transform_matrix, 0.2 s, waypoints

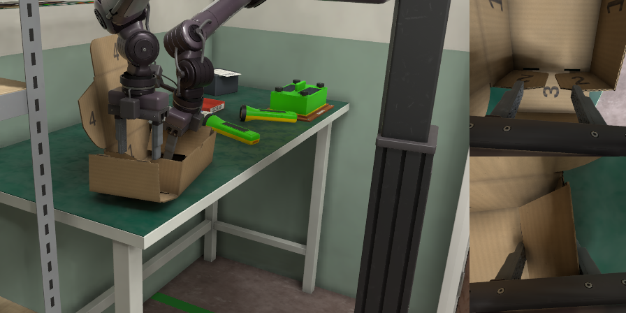R 413 33 26, 30 -12 -95, 4 -99 14, 57. L 389 238 91, 1 -1 -100, -100 -2 -1, 65. Base. Camera -152 1157 458, 32 -89 -33, -93 -36 4
right matrix: 0.953 0.040 0.300 0.413 0.080 -0.989 -0.122 0.033 0.292 0.140 -0.946 0.026; gripper: 0.057
left matrix: 0.024 -1.000 0.012 0.389 -1.000 -0.025 -0.014 0.238 0.014 -0.012 -1.000 0.091; gripper: 0.065
base: 0.000 0.000 0.000

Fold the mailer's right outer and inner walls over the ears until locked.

right matrix: 0.950 0.012 0.311 0.418 0.059 -0.988 -0.143 -0.004 0.306 0.154 -0.940 0.026; gripper: 0.056
left matrix: 0.018 -1.000 -0.001 0.380 -1.000 -0.018 -0.003 0.242 0.003 0.001 -1.000 0.075; gripper: 0.066
